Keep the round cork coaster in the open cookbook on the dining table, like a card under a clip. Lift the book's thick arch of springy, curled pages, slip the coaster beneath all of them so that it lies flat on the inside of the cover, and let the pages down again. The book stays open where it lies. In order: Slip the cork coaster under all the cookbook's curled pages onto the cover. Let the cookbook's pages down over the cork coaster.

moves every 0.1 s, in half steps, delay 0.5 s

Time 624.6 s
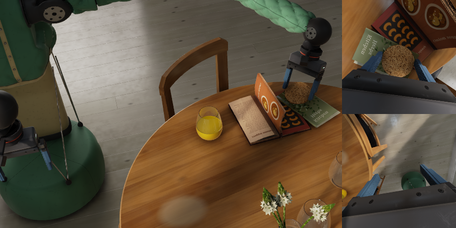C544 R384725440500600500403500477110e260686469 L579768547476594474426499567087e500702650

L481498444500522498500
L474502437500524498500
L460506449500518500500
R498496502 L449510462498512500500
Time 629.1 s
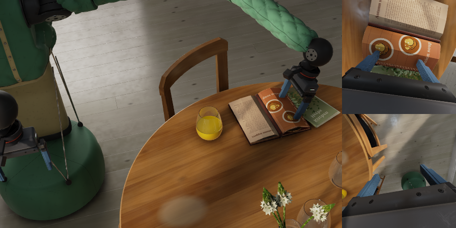C544 R384725440500600500403500477110e260686469 L570774537466594491474500597102e500690630

L495494505
L495494507
hold
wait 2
L497468506500500500506
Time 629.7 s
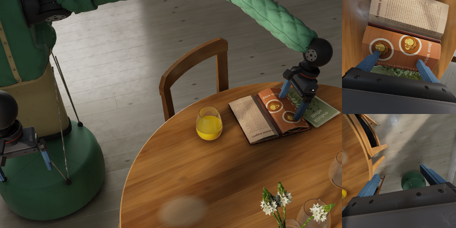C544 R383725440500600500403500477110e260686469 L570774537467594491474500596102e500690630

L498442510500500500508
L504422525500496500500
L508414542500490500500
L511412556500486500500e502522539
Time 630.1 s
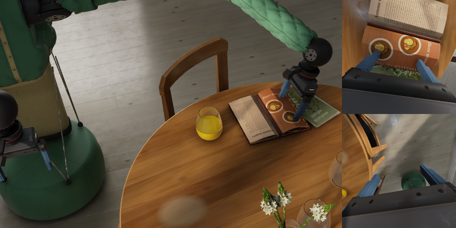C544 R384725440500600500403500477110e260686469 L570774537467594491474500596102e500690631

L511420560500484500500
L510440554502486500500
L504452541502490500500
L498472524
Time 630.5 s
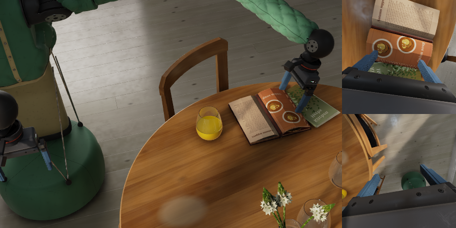C544 R384725440500600500403500477110e260686469 L571765539467594491473500596110e500689634

hold
hold
hold
hold
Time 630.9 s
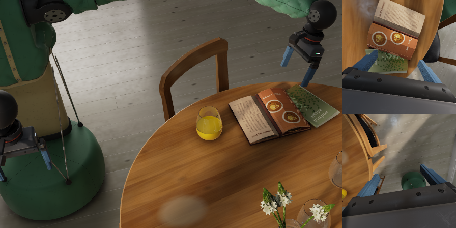C544 R383725440500600500403500477110e260686469 L574749550468594487462500593110e500698647

hold
L493494505
hold
hold
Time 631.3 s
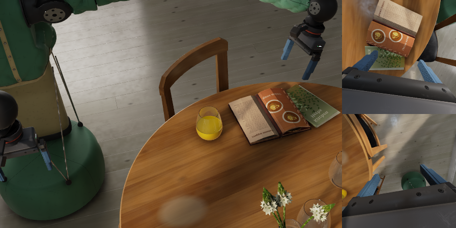C544 R384725440500600500403500477110e261686469 L574746552468594487461500592110e500700649

hold
hold
hold
hold
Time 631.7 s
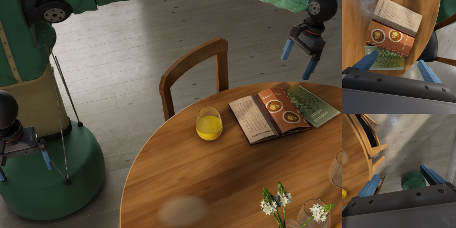C544 R384725440500600500403500477110e261686469 L574746552468594487461500592110e500700649

hold
hold
hold
hold
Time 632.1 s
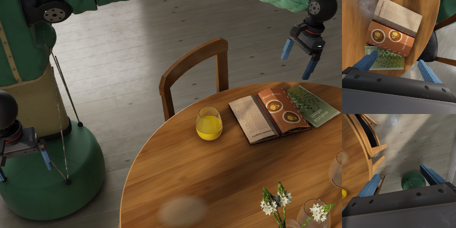C544 R383725440500600500403500477110e260686469 L574746552468594487461500592110e500700649

done
